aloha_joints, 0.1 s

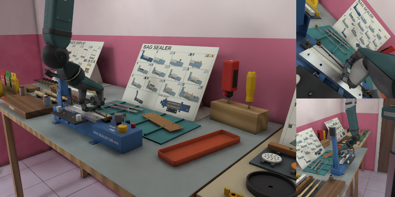R joints 50 83 108 -51 0, 351 -319 863, 2 -3 -100, 65 -76 4, 0, tips 18 37 106, 19 53 108, 7 44 67. Torso joints 936. Base. Camera -499 -459 1138, 96 -5 -26, -6 -100 -1
[0.865, 1.455, 1.881, -0.882, -0.005, 0.00, 0.018, 0.037, 0.106, 0.019, 0.053, 0.108, 0.007, 0.044, 0.067, 0.936, 0.000, 0.000, 0.000]

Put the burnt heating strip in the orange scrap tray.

[0.865, 1.440, 1.897, -0.883, -0.005, 0.00, 0.018, 0.040, 0.104, 0.019, 0.050, 0.106, 0.007, 0.044, 0.065, 0.936, 0.000, 0.000, 0.000]
